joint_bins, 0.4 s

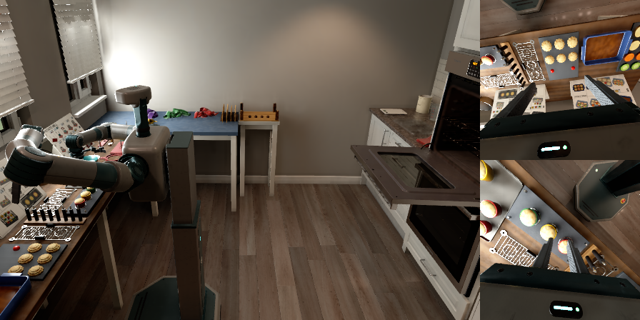R joints 77 43 -75 129 86 -101 53, 469 -182 133, 0 0 -100, -52 86 0, 36. L joints 146 55 -120 132 -74 77 -110, 479 271 356, 33 -1 -94, 1 100 0, 126. Torso joints 747. Base. Camera -367 1487 1057, -1 -91 -42, -100 1 1

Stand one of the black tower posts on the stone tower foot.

140 84 109 121 127 136 195 72 128 128 128 128 127 128 128 252 129 128 128 128
